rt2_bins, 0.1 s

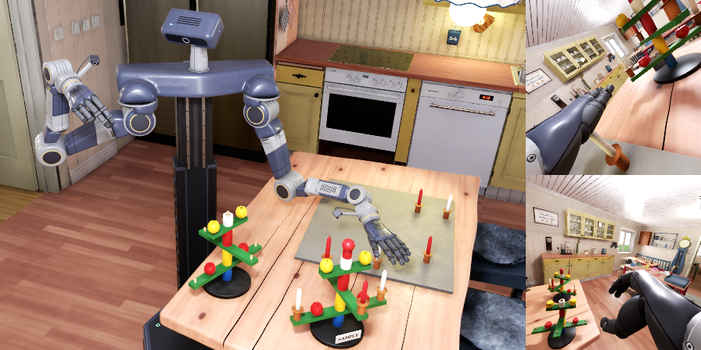R 339 -302 473, 35 58 -74, 91 0 42, 46, tips 15 16 125, 23 77 126, 6 78 126, -10 40 66, -21 39 59. L 595 472 52, 47 4 -88, -88 -8 -47, 29, tips 56 -104 74, 27 -143 97, 4 -153 102, -18 -145 98, -40 -122 86. Base. Camera 1809 -273 1063, -85 25 -46, 26 97 4

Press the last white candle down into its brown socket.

0 128 128 128 128 128 128 132 128 128 128 128 128 128 128 128 128 128 128 128 128 128 128 128 128 124 128 128 128 177 128 128 128 128 128 128 128 128 128 128 128 128 128 128 128 128 128 128
